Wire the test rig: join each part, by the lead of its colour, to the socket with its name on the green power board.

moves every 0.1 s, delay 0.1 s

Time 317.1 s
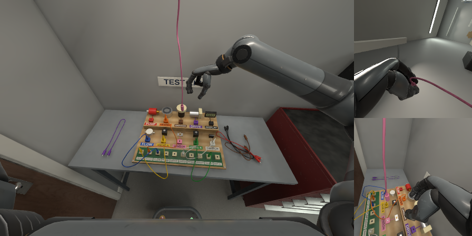C550 R518579351476594476428499570036t516520624i526573624m506573625r487540566e610553284 L502469347563542565439579508004t517466624i524444625m506446625r486457556e398528289 E500549

R486508486501499499500
R481511480e501499499
R479511479501500499500 Le499498498
R485508485
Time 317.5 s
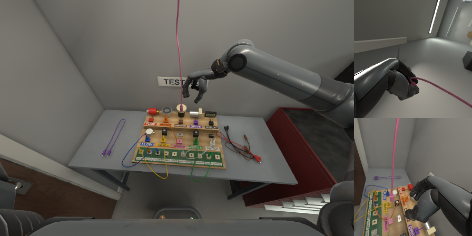C550 R513582346477594477428499569036t516520624i526573624m506573625r487540566e610553284 L502469347563542565439579508004t517466624i524444625m506446625r486457556e398528289 E500549

R493504493
hold
hold
hold
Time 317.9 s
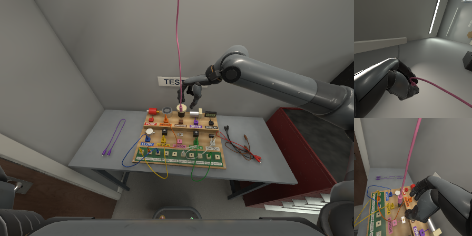C550 R509584342477595477428499569036t516520624i526573624m506573625r487540566e610553284 L502469347563542565439579508004t517466624i524444625m506446625r486457556e398527289 E500549

hold
hold
hold
hold
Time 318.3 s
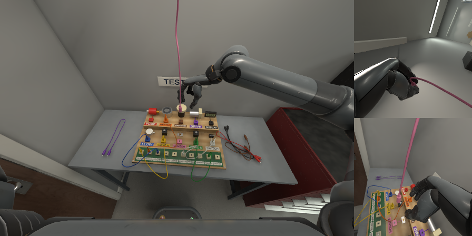C550 R509584342477595477428499569036t516520624i526573624m506573625r487540566e610553284 L502469347563542565439579508004t517466624i524444625m506446625r486457556e397527289 E500549

hold
R493500494501500498500
R486500489
R489499491501500499500
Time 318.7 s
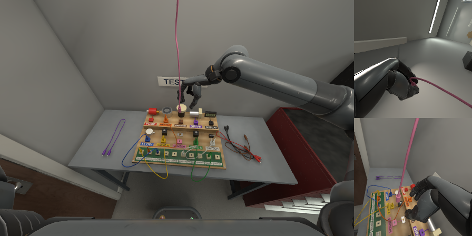C550 R508584341478595478428500569036t516520624i526573624m506573625r487540566e610553284 L502469347563542565439579508004t517466624i524444625m506446625r486457556e397527288 E500549

hold
hold
hold
hold
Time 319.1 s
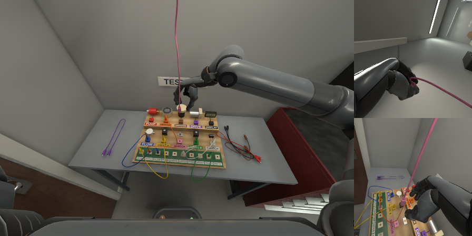C550 R506584339479595479428500569036t516520624i526573624m506573625r487540566e610553285 L502469347563542565439579508004t517466624i524444625m506446625r486457556e398527289 E500549

hold
hold
R493500492499500501500t501507500i500496500m500495500
R487501485498500502500
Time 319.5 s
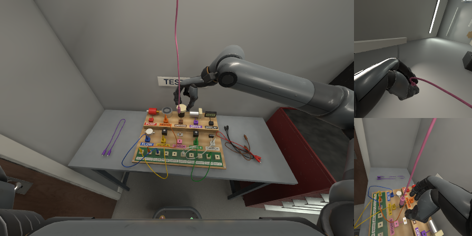C550 R506584339479595479428500569036t516520624i526573624m506573625r487540566e609553285 L502469347563542565439579508004t517466624i524444625m506446625r486457556e397527289 E500549

R488501486t500507500i500496501m500495500
R491500491t500505500i500496501m500494500
R495499495t500504500i500495500m500495500
Rt500505500i499493500m500494500
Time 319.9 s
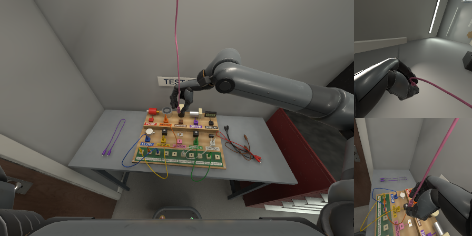C550 R501584334477595477428500569023t517528624i526569625m506567625r487540566e609553286 L502469347563542565439579508004t517466624i524444625m506446625r486457556e397527289 E500549

R500500499t500505500i499493500m500494500
Rt500505500i499494500m500494500
Rt500506499i499493499m500494499
Rt500506499i499493499m500494499
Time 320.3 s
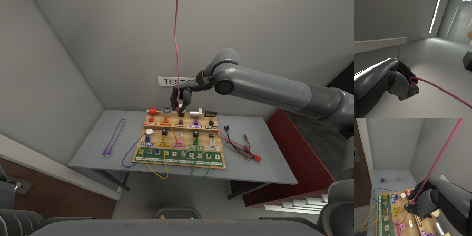C550 R500584333477595477428500569010t517534624i525561625m506560625r487540566e609553286 L502469347563542565439579508004t517466624i524444625m506446625r486457556e397527289 E500549

Rt500501500i499494500m500499500
Rt500504499i500499499m500498499 Lt502488497
Rt501510496i500497498m500496497r500500498
Rt502516494i500495497m500493496r500500497
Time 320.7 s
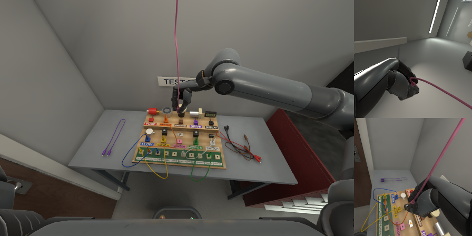C550 R500584333477595477428500569006t517534624i524556625m506558625r487540566e609553286 L502469347563542565439579508004t517466624i524444625m506446625r486457556e397527289 E500549

Rt501512496i500496498m500494497
Rt501510497r500500497
Rr500500497
Ri500495499
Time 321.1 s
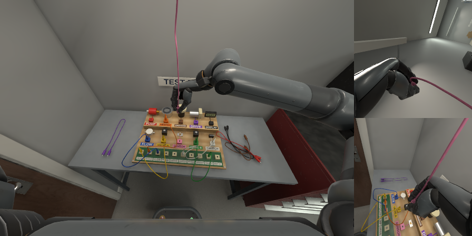C550 R500584333477595477428500569004t517537623i524556624m506558624r487540563e609553286 L502469347563542565439579508004t518466624i524444625m506446625r486457556e397527289 E500549

Rr500500497
hold
hold
Rr500501498
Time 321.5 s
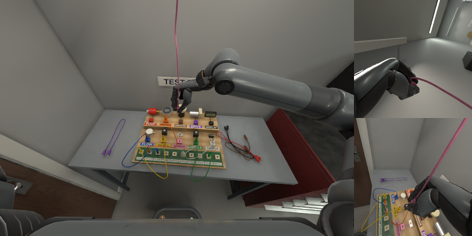C550 R500584333477595477428500569004t517536623i524556625m506558624r487540559e609553286 L502469347563542565439579508004t518466624i524444625m506446625r486457556e397527289 E500549

R499499501500501501500t501514495i500494497m500492496 L499503499499500501500t501484494i499508497m500508496
R499499503499501503500t501515495i499493497 L497508499498501502500m500509496
R499499506499500505500r500501499 L493516497496501502500t501483494
R499498510499500508500 L490526496493502504500m500509495
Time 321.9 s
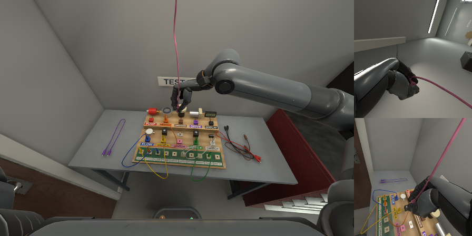C550 R500584334475594476428498570003t517537623i524556624m506558624r487541558e609554286 L501472346563545564438578507004t518465624i524444625m506446625r486457556e397528288 E500549

R500498512499500511500 L486536495490503506500
R501498512500501513500 L484543493487504507500i499509497m500510495
R503498512501501514500 L484548493486504507500t502481493i499510496m500511494e483514485
R505498512501501515500 L485549493486503508500t502478491i499512495e485512485
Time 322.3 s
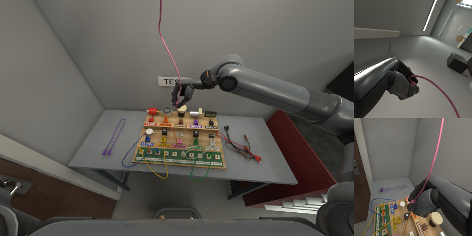C550 R500583339459588476430487570003t517537623i524556624m506558624r487542557e610558284 L495489343561559552431573498004t518465624i524444625m506446625r486457556e391533284 E500549

R509500510501502516500 L486549493486503509500t502477491m500512493e487511486
R513501506502502516500r500501499 L488550494486504509500e490511489
R517503503504502515500t501516494m500491496 L490550495487504509500t502478491
R522506501505502514500t502518493i499492497m500490495 L491551496487503509500
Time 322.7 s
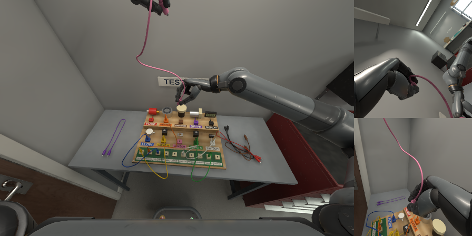C550 R503582343439576479437469571003t517537623i524556624m506558624r486542557e614564278 L489512340555575536423562488003t517464623i524444625m506446625r486457556e385539277 E500549

R527508498506502512500t502516494i499493497m500491496 L493551496486502508500
R532510494507502509500t502517494i499492497m500490496 L495552496486502508500e496507495
R536513491507501506500t502519493i499491497m500489495 L497553497487502509500t502481493i499511496m500511494
R539516489506499502500t502521491i499490496m500488494 L499552498488501508500t501484494i499509496m500510494
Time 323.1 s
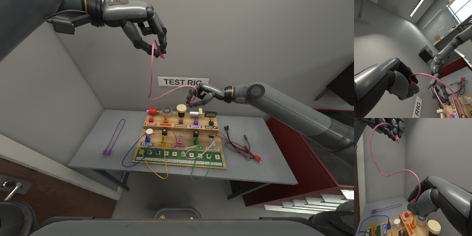C550 R516586342427567489446452569003t517537623i524556624m506558625r486543556e619571264 L486535338546587517415549479003t517464623i524444625m506446625r486457556e382543274 E500549

R540519489505498498500e507509469 L502553499488500508500t501485495i499509497m500509495
R539520489505498494500t502521492e507499474 L504552500489499508500
R537521488504497491500t503521491e507493477 L506553501490499507500t501484494m500510495
R535521488502497488500 L507552502491498506500m500509495
